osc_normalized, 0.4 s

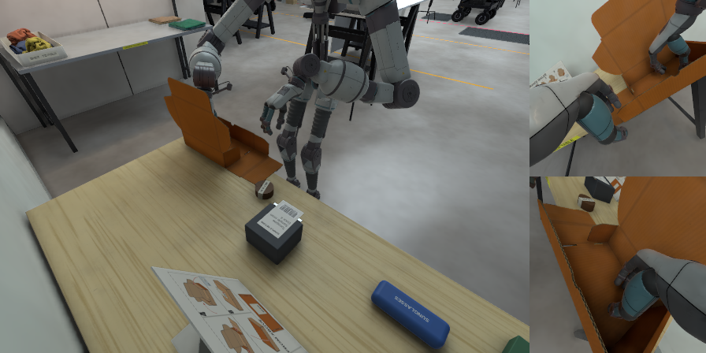R 644 -42 23, -1 -3 -100, 78 63 -3, 44, tips 22 25 153, 30 89 154, 6 90 154. L 494 179 105, 19 -1 -98, -98 0 -19, 47, tips 21 -24 153, 30 -92 155, 6 -92 154. Base. Camera 1155 769 643, -53 -52 -67, -69 73 -2

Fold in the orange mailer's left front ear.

[0.001, -0.004, -0.008, 0.000, 0.000, 0.000, 0.24, 0.000, 0.000, 0.000, 0.000, 0.000, 0.000, 0.000, 0.000, 0.000, -0.009, 0.003, -0.018, -0.009, -0.003, 0.012, 0.20, 0.000, 0.000, 0.000, 0.000, 0.000, 0.000, 0.000, 0.000, 0.000, 0.000, 0.000, 0.000]
